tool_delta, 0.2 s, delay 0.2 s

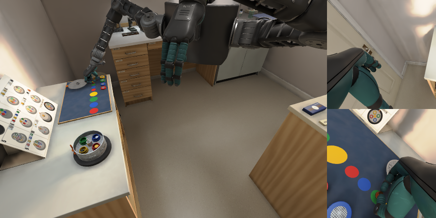R -559 655 1050, -2 100 0, -84 -2 -55, 1, tips 18 34 106, 19 56 108, 7 43 70, -10 41 62. L 23 199 378, 0 100 0, 42 0 91, 96, tips 15 12 123, 21 -106 124, 4 -106 125, -13 -107 122. Base. Camera 1537, -3 67 75, 100 4 0

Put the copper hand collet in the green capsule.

R561523464501501497499t500503499i500499499m500500499r500500500 L500500500 B500500500
